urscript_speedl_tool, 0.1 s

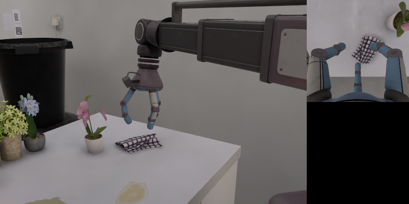R -28 292 813, -9 99 -12, -44 7 89, 68, tips 0 -42 147, 36 21 147, -37 21 146. Camera 1367, 0 28 96, 100 0 0

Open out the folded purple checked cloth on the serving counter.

speedl(in_tool([0.000, 0.000, 0.000, 0.00, 0.00, 0.00]), a=5)
rq_move(133)
set_thumb([0.000, 0.000, 0.000])
set_index([0.000, 0.000, 0.000])
set_middle([0.000, 0.000, 0.000])
